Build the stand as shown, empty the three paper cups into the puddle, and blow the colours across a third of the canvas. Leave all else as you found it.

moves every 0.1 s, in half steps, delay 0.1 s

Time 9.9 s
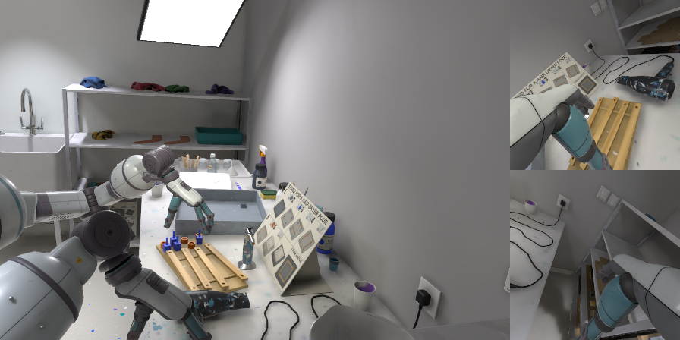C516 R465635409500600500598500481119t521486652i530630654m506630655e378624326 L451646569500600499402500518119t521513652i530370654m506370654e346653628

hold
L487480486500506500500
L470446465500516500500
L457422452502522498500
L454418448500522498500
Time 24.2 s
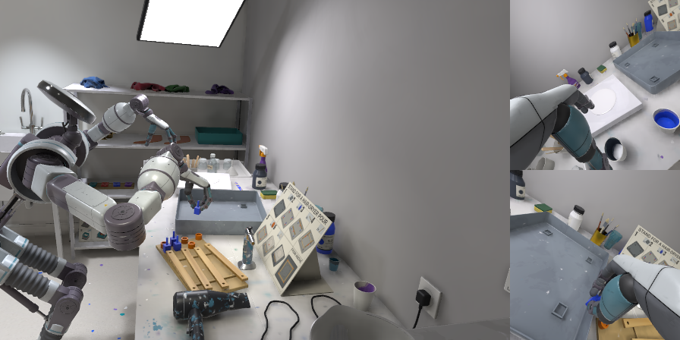C516 R448657658501600500599499514011t523544652i530574653m505578654e410634544 L376628802500600500401500489119t521514652i530370654m506370654e260638826

R482500602e555506605
R480500600500502500500m501485494e550506604
R480500600e544498603
R480498600e539470598
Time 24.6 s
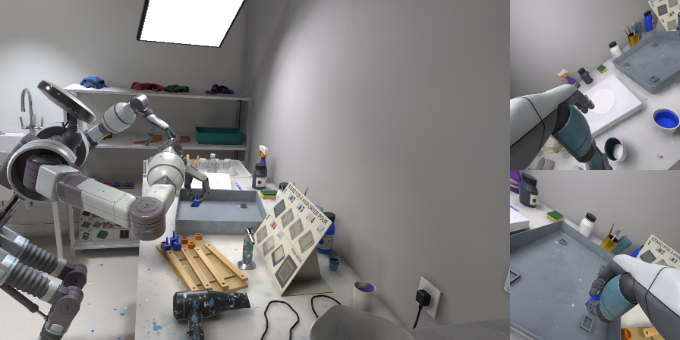C516 R444657677500600500599500513011t523545652i531573653m506579655e419635560 L376628802500600500401500489119t521514652i530370654m506370654e260638826

R480500600e534458593
R480500600e529448592
R481500602e524454597
R482498600502502500500e519446592
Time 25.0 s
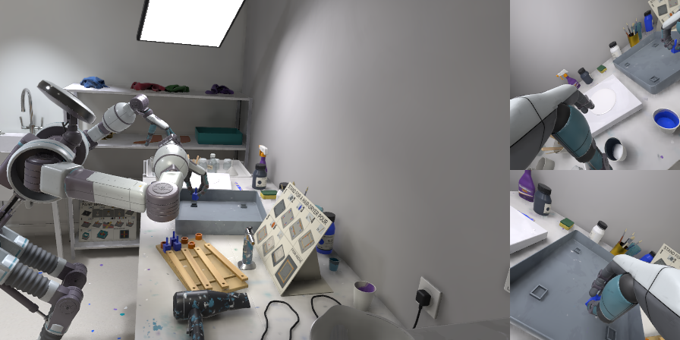C516 R440657702501600499599500512011t523545652i531573653m506579655e428625587 L376628802500600500401500489119t521514652i530370654m506370654e260638826

R482504598e513458593
R482510598e508484598
R482532588e503512591
R486558570e499530566
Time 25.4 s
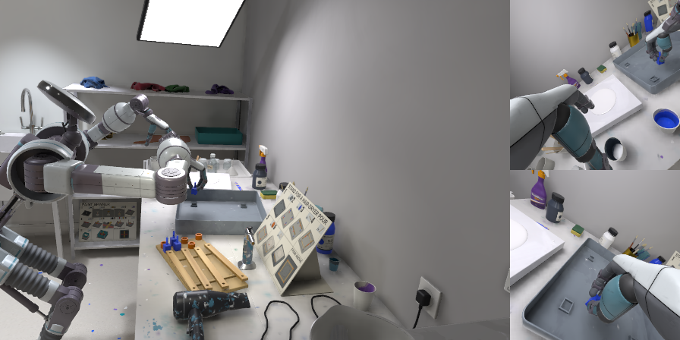C516 R436660723500600499599500511011t523545652i531573653m506579655e430621607 L376628802500600500401500489119t521514652i530370654m506370654e260638826

R493572542e498538537
R497568517e497538515
R498546502t498522491i499490496m501484493
R500520498t497516494i499494498m501486494
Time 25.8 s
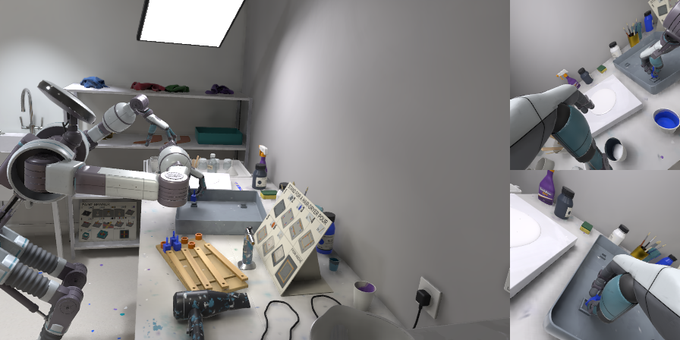C516 R435673728500600500599500512011t523545652i531573653m506579655e430626613 L376628802500600499401500489119t521514652i530370654m506370654e260639826

Rt496514495i499495498
R500500500
Rt497514495
R500500500500498500500
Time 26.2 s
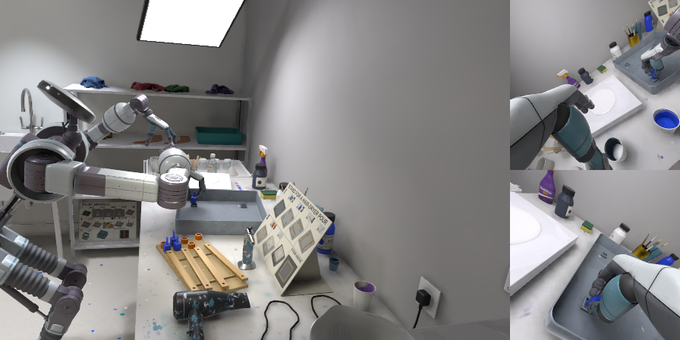C516 R435674728501600500599499512011t522544652i530573653m505579655e430628612 L376628802500600499401500489119t521514652i530370654m506370654e260639826

R500500500500490500500
R498502500498480500500
R498502500498470500500
R500502500500466500500i499496499
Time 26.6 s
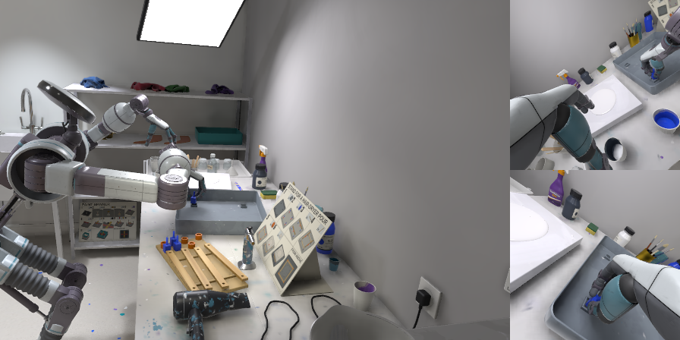C516 R435674729501600499598500522012t522544652i530573653m505579655e430628610 L376628802500600499401500489119t521514652i530370654m506370654e260639826

R500502500500466500500t497516494i499495499e501496465
R500504502500470500500t498519493i499493498m501485493
R500502502500476500500t498522492i499491497m501484493
R498504500500484502500t498520492i499492497
